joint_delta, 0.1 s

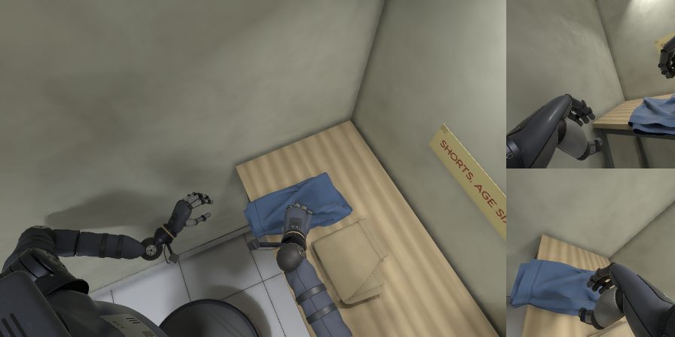R joints 53 38 -74 106 26 -53 48, 564 -65 915, 19 9 -98, 87 45 21, 40, tips 15 19 124, 21 74 125, 5 74 125, -12 75 121, -28 76 109. L joints -3 49 -53 107 -84 -51 144, 458 205 851, 76 -30 -57, -64 -24 -73, 36, tips 15 -21 124, 21 -72 126, 4 -72 125, -13 -73 122, -28 -75 109. Torso joints 753. Base. Camera 287 -238 1916, 32 34 -89, 60 -79 -9

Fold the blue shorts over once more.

R557490475399640564371499t500500500i500500500l500500500 L500500500499500500501499t500501500i500499500m500499501r500500500l500500500 B500500500
